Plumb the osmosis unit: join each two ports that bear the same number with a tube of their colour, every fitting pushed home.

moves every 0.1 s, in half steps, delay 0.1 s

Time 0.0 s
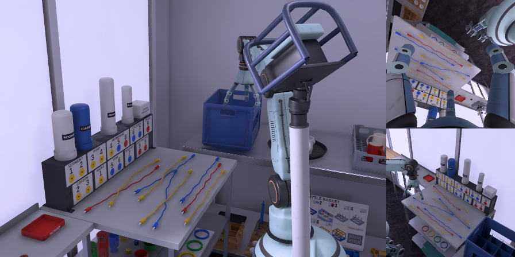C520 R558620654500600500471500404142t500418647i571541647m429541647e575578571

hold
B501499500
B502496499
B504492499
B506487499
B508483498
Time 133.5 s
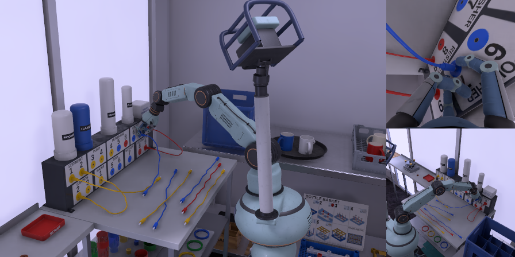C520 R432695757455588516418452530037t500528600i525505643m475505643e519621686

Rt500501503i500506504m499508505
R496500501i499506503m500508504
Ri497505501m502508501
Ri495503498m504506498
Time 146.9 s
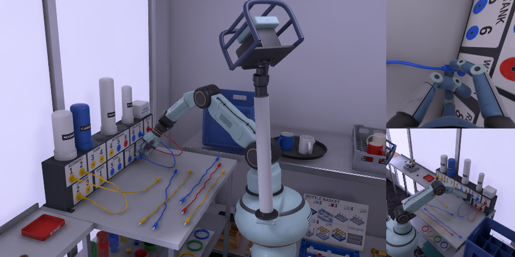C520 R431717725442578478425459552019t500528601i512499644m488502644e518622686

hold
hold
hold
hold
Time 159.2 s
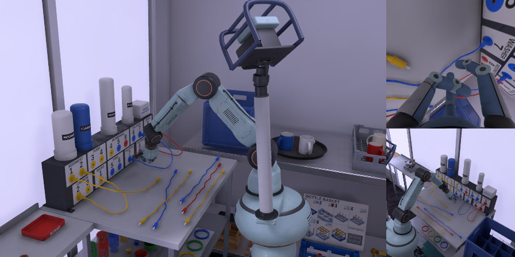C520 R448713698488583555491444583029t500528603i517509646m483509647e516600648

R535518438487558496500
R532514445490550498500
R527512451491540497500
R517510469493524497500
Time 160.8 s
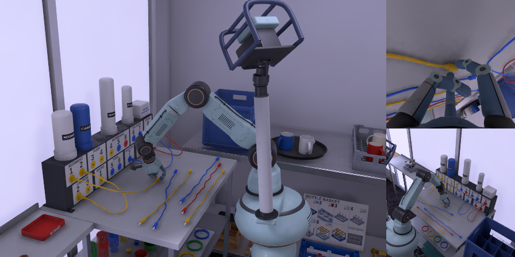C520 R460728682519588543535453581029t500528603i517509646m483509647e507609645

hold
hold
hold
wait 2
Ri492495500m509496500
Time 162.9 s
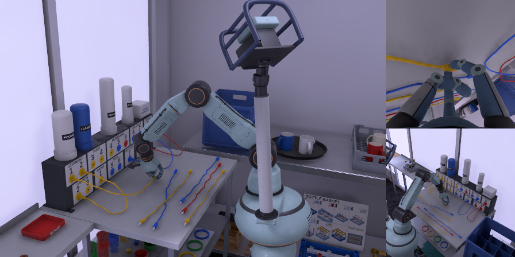C520 R457723679518588544532453582018t500528603i512501645m488501645e508608643

R464452461496450484500
R459456456498446484500
R454464450501444482500
R450470449503444481500
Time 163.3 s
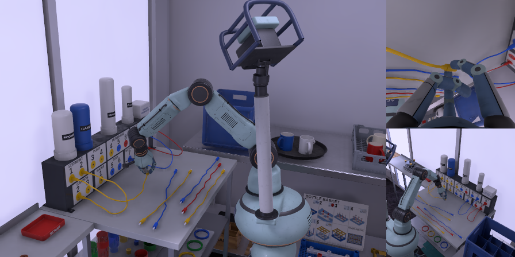C520 R448713670510588547492453588018t500528603i512501645m488501645e510604638

R444478454504444483500
R437486461504444485500
R433498470506444485500
R428506477508442487500
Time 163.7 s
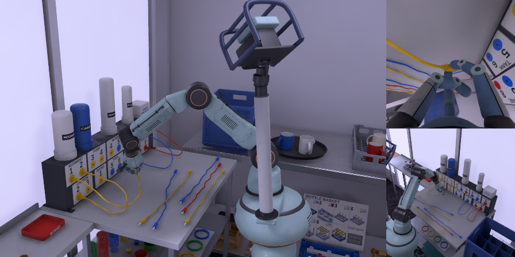C520 R434708661500585552451455574018t500528603i512501645m488501645e508607632

R427512483510442486500
R429516487512444488500
R437530487513444490500
R444542490513444492500
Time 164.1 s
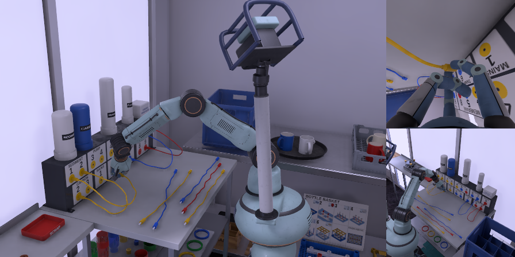C520 R418711657485582556420457542018t500528603i512501645m488501645e502614629

R449542500511454494500
R453536507510466497500
R459526512506480499500
R467516511
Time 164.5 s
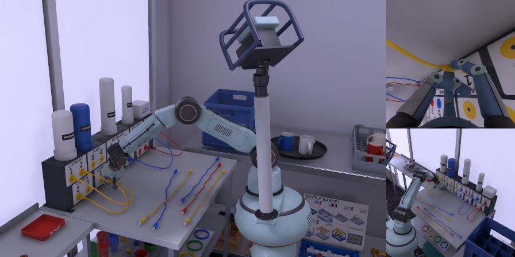C520 R407720658472578556410459512018t500528603i512501645m488501645e497621628

R481506505
hold
R500498500
hold
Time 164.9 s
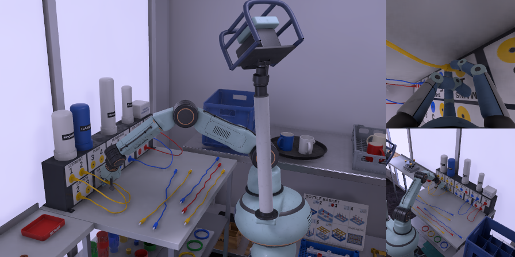C520 R403721659471578556409459511018t500528603i512501645m488501645e495626629

hold
R493500507501500504500
R488500514501498506500
R490502516
R492502513
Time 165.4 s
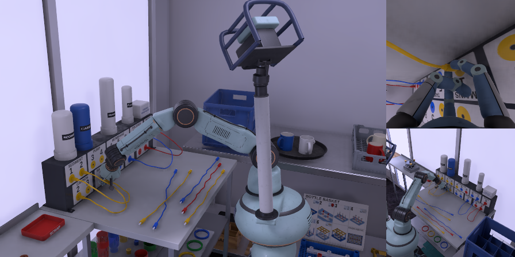C520 R402721660469577556410457510018t500528603i512501645m488501645e495626629

R491502509
R493502507
R493502505
hold
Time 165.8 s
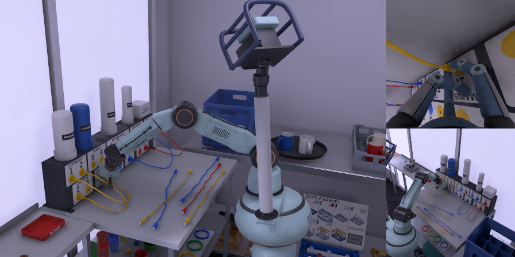C520 R400721662469577556411456510018t500528603i512500644m488500644e494627630

R494500503
hold
hold
hold
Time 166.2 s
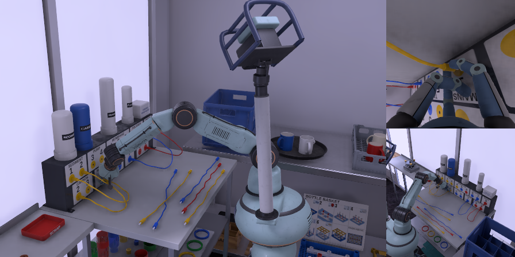C520 R400721663469577556411456510019t500528603i512498644m489498644e494628630

hold
R510500497
R523500490
R526498484
R519496479
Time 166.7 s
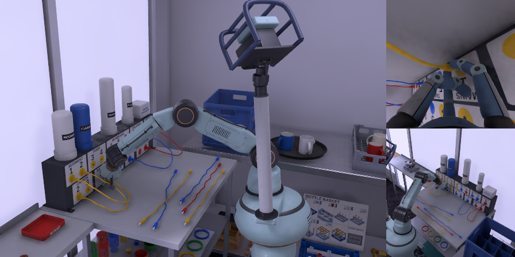C520 R403721661468577556411456510018t500528603i512499644m489499644e495625630

R510496486
R503498495
hold
hold
hold
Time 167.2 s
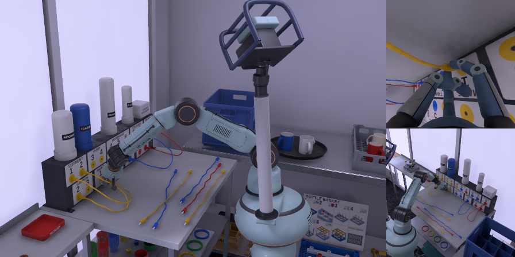C520 R405721659468577556411456510018t500528603i512499644m489499644e496623629

R492502503
R485502508500500502500
R483502509502498502500
R485502508
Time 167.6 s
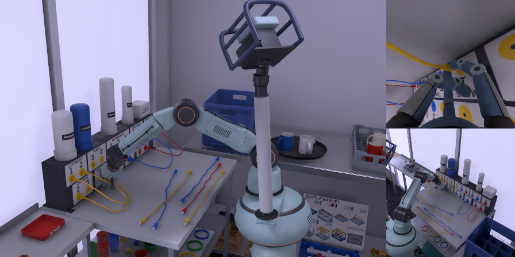C520 R403721660468577556411456510018t500528603i512499644m489499644e496624629

R489502510
R494502511
R493502509
R491502507
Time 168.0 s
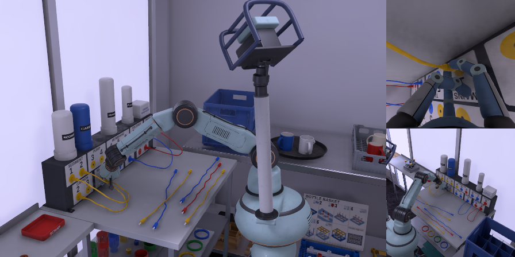C520 R401721662467576556411456509018t500528603i512499644m489499644e494626630

R493502505
R494500503
R496498501500500502500
hold
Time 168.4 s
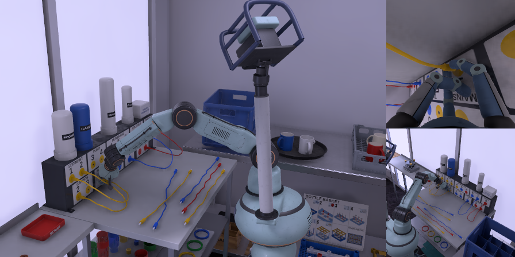C520 R399721663467576556411456508019t500528603i512499644m489498644e494628630

hold
hold
hold
R493500505492500503500
R487500508484500504500
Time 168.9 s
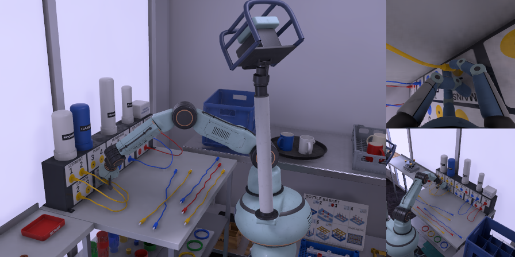C520 R399721663467576556411455509019t500528603i512499644m489498644e494628630

R489498510477500508500
R493498509470500513500
R495500509464500514500
R495500509466498513500
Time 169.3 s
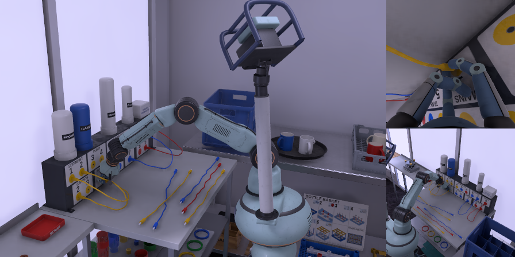C520 R398721663461583541415451518019t500528603i512496643m489496643e496624635

R495500507479498509500
R494500503492500503500
hold
hold
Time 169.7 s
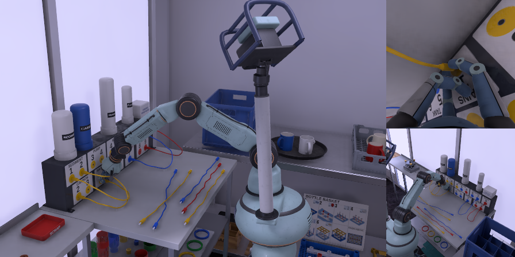C520 R398721664457585530417450524019t500528603i512496643m489496643e498621639

hold
R492502501512500496500
R492502499523500492500
R489502496527500490500
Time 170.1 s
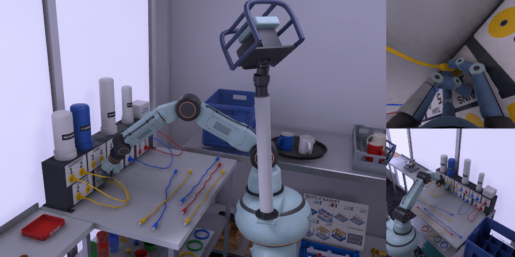C520 R398721664459584535416450521019t500528603i512495643m489496643e497621638

R491502497529500490500
R491502497531500491500
R492502499527500492500
R494500501506500499500
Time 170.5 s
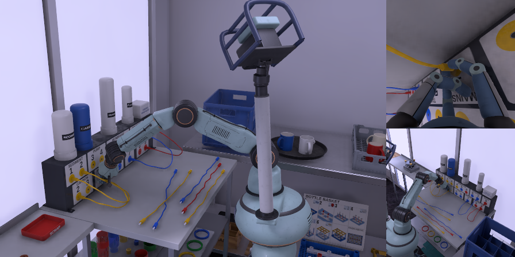C520 R398721663465578552412454511019t500528603i512495643m489495643e494627633

R495500505483500507500
R497500509473500510500
R497500509471500510500
R495500507471500510500
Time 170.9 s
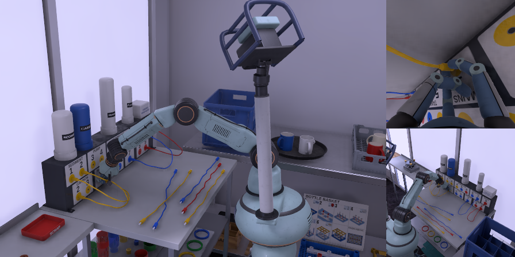C520 R398721664462582543414452516019t500528603i512495643m489495643e495625634

R497500507473500510500
R495500505481500507500
R495500505492500503500
R494500503
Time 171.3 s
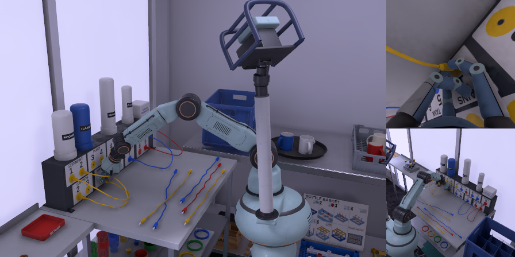C520 R398721664457586529417450524019t500528603i512495643m489495643e498621639

hold
hold
hold
hold
R492502501512500496500
